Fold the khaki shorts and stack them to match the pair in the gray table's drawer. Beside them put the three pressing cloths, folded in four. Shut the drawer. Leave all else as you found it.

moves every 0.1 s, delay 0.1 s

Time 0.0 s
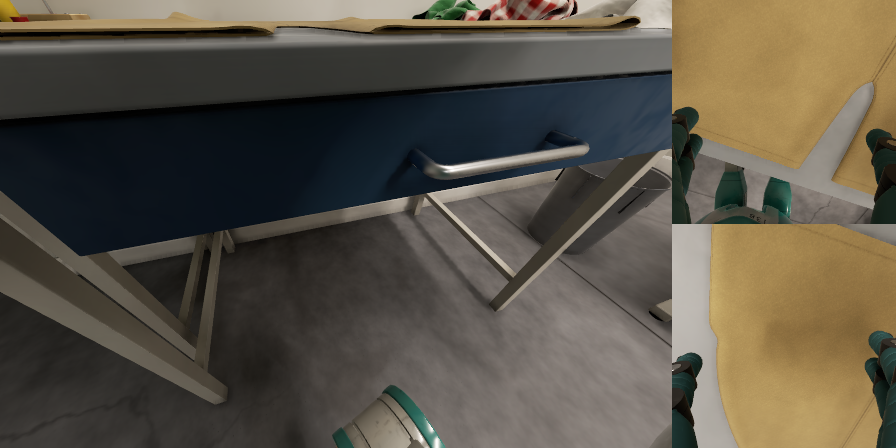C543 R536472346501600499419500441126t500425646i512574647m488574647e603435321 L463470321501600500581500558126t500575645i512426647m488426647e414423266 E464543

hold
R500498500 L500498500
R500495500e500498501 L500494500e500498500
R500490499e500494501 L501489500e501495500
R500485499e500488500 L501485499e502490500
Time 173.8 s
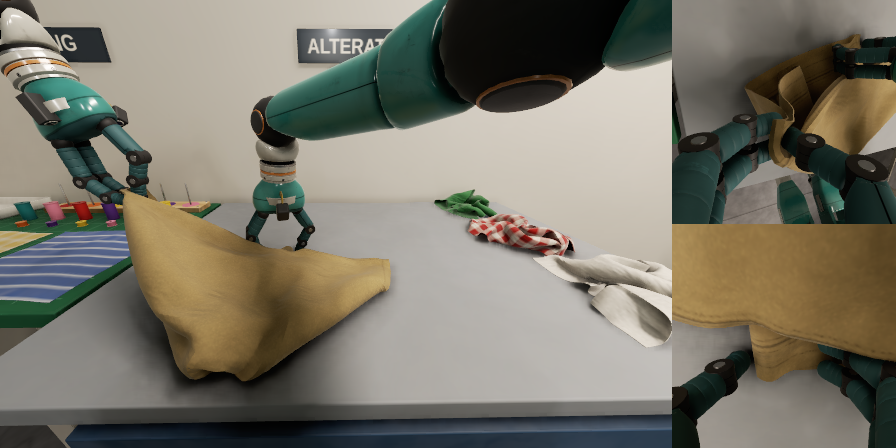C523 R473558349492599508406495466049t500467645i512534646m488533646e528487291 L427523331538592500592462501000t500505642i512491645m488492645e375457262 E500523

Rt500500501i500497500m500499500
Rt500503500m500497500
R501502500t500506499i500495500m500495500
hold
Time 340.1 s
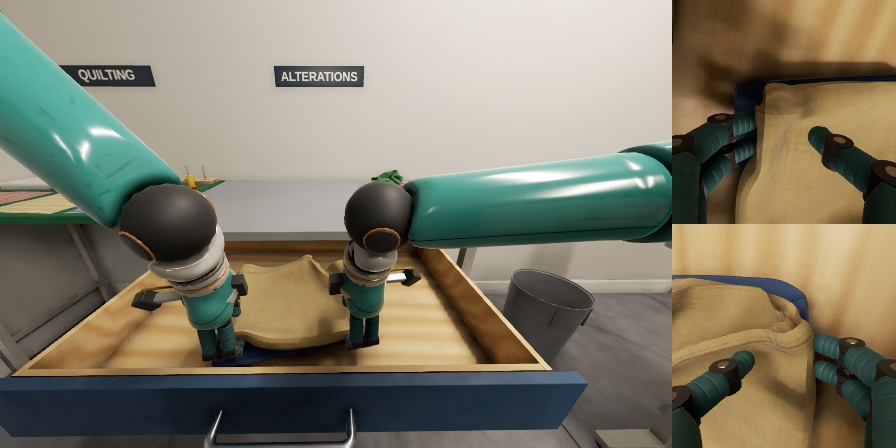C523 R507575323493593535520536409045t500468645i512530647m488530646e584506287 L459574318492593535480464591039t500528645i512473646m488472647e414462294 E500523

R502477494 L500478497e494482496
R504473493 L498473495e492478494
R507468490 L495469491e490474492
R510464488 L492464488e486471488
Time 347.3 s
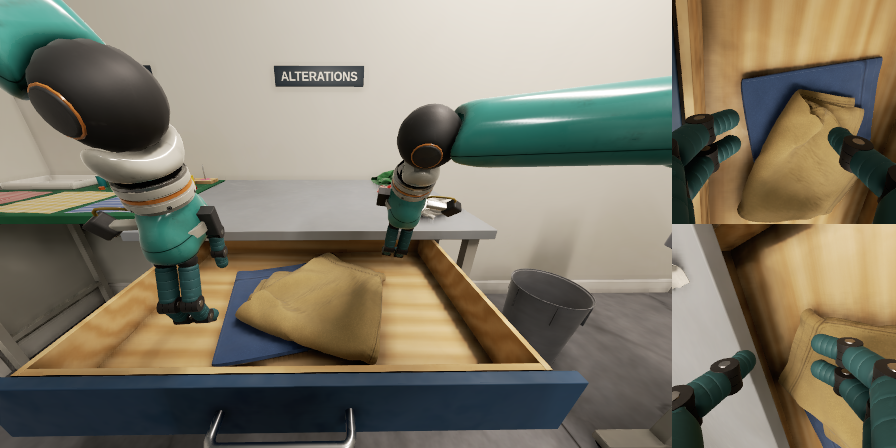C523 R530553354505583556475555421052t500464646i512534647m488534647e593496287 L458553317497595530496470595072t500545646i512456646m488456647e406446287 E500523

R498506500499517507500 L505509512496511500500t500501500e506503504
R498503501500517507500 L505507513496511500500e508501504
R498506499500516507500 L505509512496511501500
R498505500500516507500 L505509511497511501500
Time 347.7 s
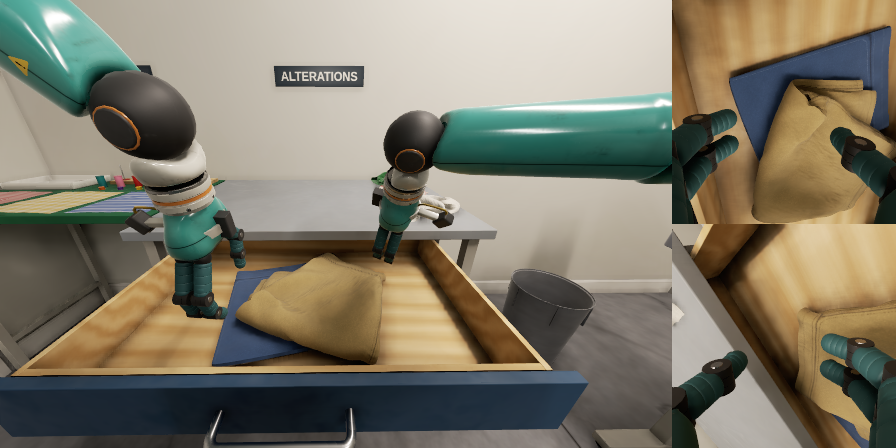C523 R529555354510584554450551430058t500462646i512537647m488537647e589500287 L460557322501597524512476596073t500546646i512456646m488456647e409447290 E500523

R498505500500516507500 L505508512497511500500
R498505500500516507500 L504508512496511500500
R498505500500517507500 L504509512496511501500
R498505500500517507500 L505509512496512501500
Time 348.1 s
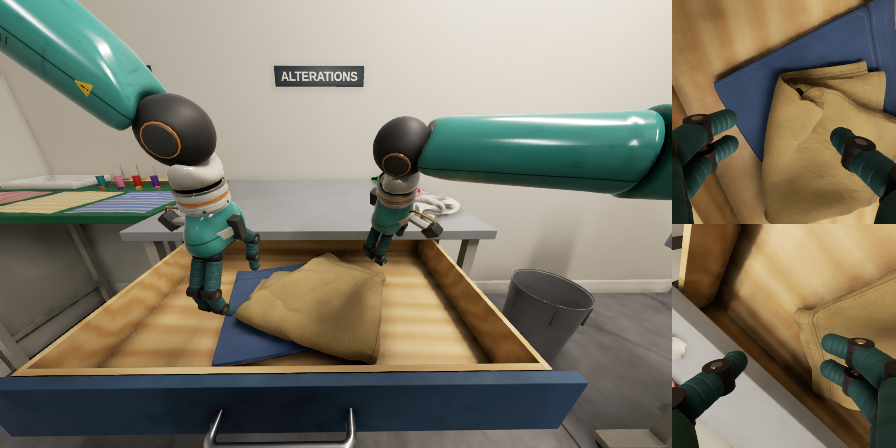C523 R528557354514585551429544445058t500462646i512537647m488537647e584504287 L462560327504598519528481594073t500546646i512456646m488455647e412450292 E500523

R499505500500516507500 L505508512497512500500
R499505500500516507500 L505508512497511500500
R498505500500516507500 L504507510497509501500
R498505500500516507500 L502504505498505501500
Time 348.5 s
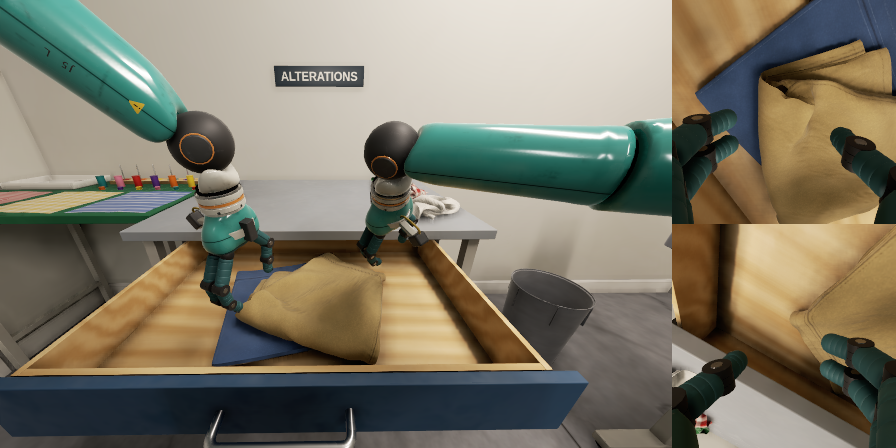C523 R527560354517587547413535465058t500462646i512537647m488537647e581508287 L464564332506599513543486589073t500546646i512456646m488455647e415455294 E500523

R499505500500516507500
R498505500500516507500
R498505500500516507500
R498505500500516507500
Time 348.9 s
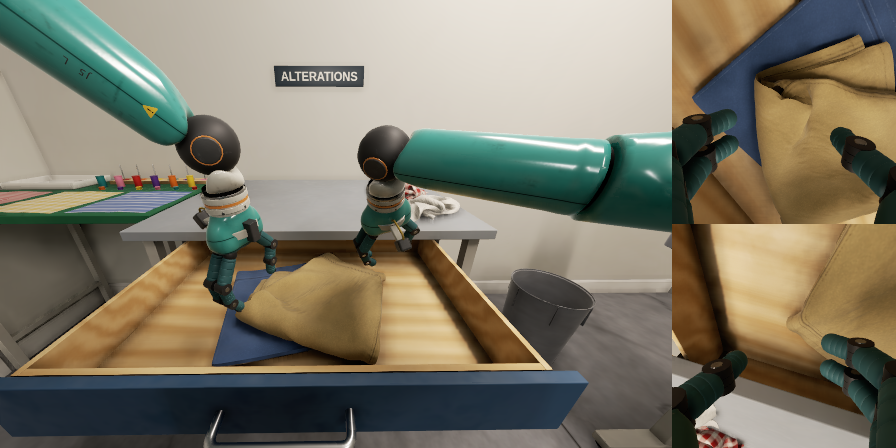C523 R527562354518589542404525488058t500462646i512537647m488537647e577511286 L465564332505599512544487589073t500546646i512456646m488455647e415456294 E500523

R499505500500516507500
R498505500500517507500
R499505500500517507500
R498504500500516507500
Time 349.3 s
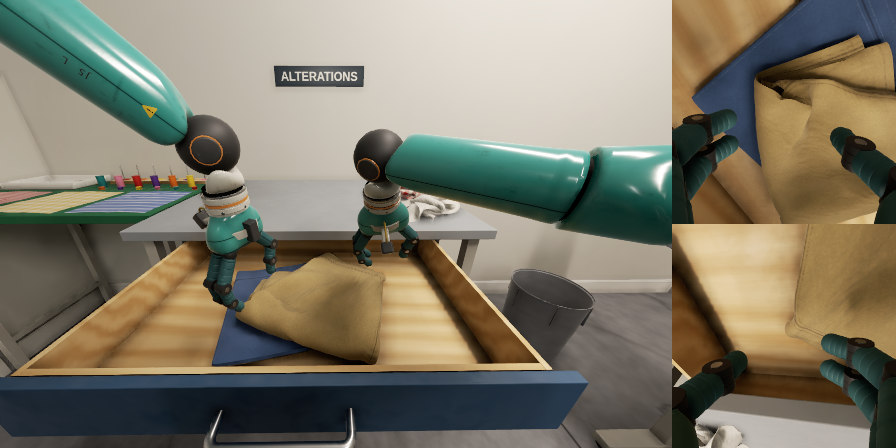C523 R526564354519591537402515513058t500462646i512537647m488537647e573513285 L465564332505599512544487589073t500546646i512456646m488455647e415455294 E500523

R499505500500516507500
R498505500500516507500
R499505500500516507500
R499505501500516507500
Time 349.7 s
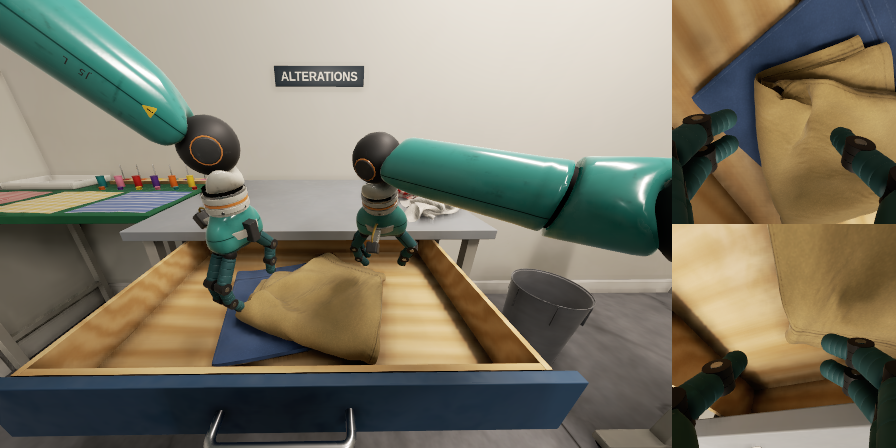C523 R526566354518593533407505536058t500462646i512537647m488537647e570515284 L465564332505599512544487589073t500546646i512456646m488455647e415455294 E500523

R499504501500514506500
R499502500500507503500
hold
hold
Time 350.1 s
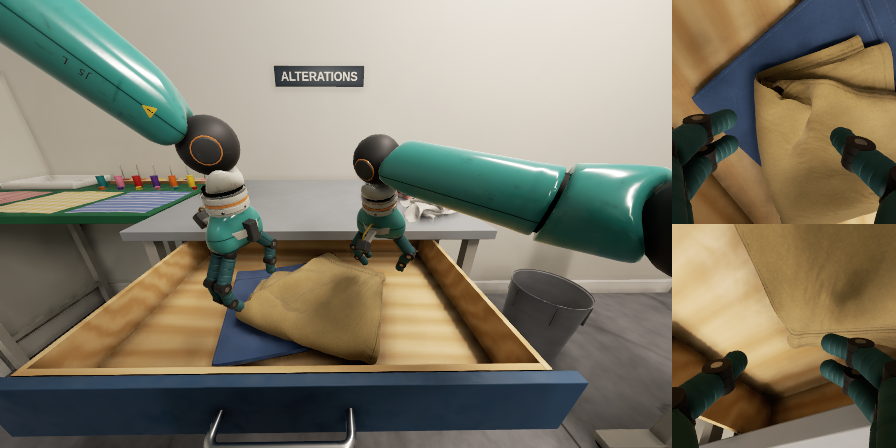C523 R525567354517594530412500548058t500462646i512537647m488537647e568516284 L465564332505599512544487589073t500546646i512456646m488455647e415455294 E500523

R502511509498500505500t500501500 L504511503
R504523519495500509500 L507521505
R504528522495499510500t500504499i500497499m500497499 L507525505
R503525520496499509500t500501500i500498500m500498500 L506522505e513516505
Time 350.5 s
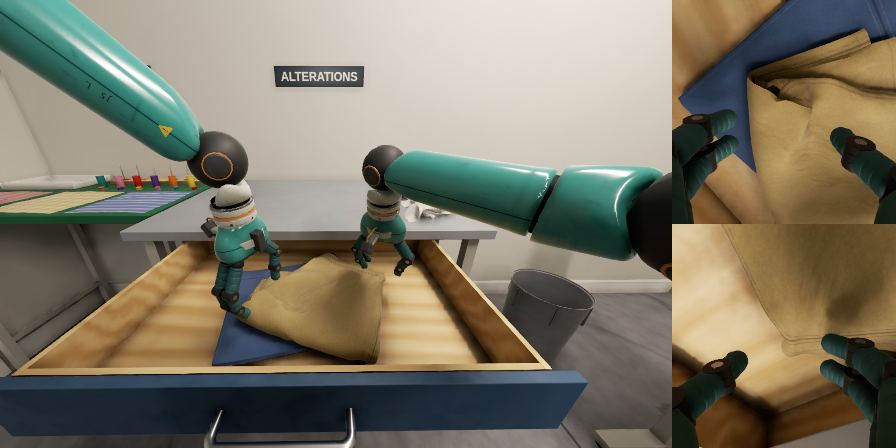C523 R526575360507597525412494548056t500463646i512537647m488536647e565515285 L467571334506599512544487589073t500546646i512456646m488455647e419461295 E500523

R503521513497499506500t500504500i500497500m500497500 L505519503
R502516508499500503500t500499500i500499500m500500501 L503516502
R501514504500500501500t500499500 L500514502
R501512503m500501500 L500512501
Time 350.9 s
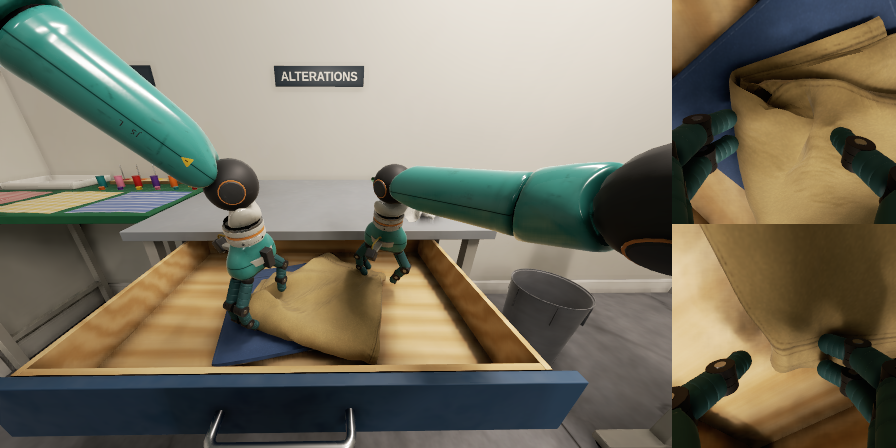C523 R527583364501598522413490548053t500464645i512534646m488535647e560513286 L468579335506599512544487589073t500546646i512456646m488455647e422467297 E500523

R501510501i500501501 L500509501
R500509500 L501506501
R500509499i500503502 L500505501
R500509498i500504502 L500505500
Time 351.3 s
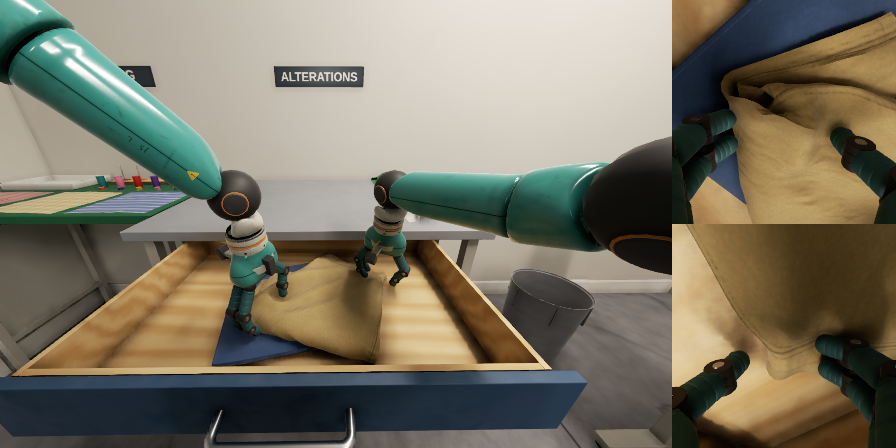C523 R527585366500597523413488547053t500464645i512532645m488535647e559513287 L468581335505599512544487589074t500546646i512455646m488455647e423470297 E500523

R500509498i500505502 L500505500
Ri500506502
hold
Ri500507502 Li500499501
Ri500508502 Lt500497500i500502501m500503500
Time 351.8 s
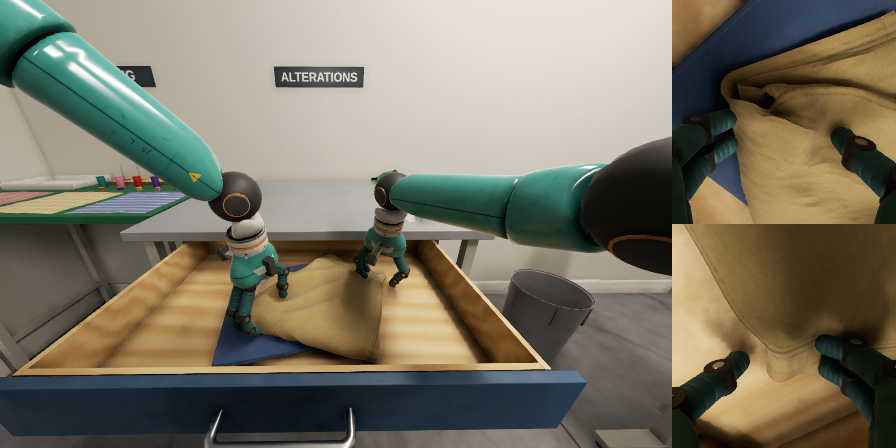C523 R527585366499597523413488547053t500464645i512532646m488535647e559513287 L468582335505599511544488589074t500546646i512455646m488455646e423470297 E500523

R500504498 L500503501t500493500i500506500m500506500
R500502499t500503500i500502502m500496500 L500502501t500484498i500512499m500512499
R499502499t500505499i500497500m500496499 Lt500475496i500521498m500520498
R499502499t500503500i500499501m500497500 Lt500472493i500524496m500524496
Rt500507499i500495499m500495499 Lt500480495i500519497m500518497
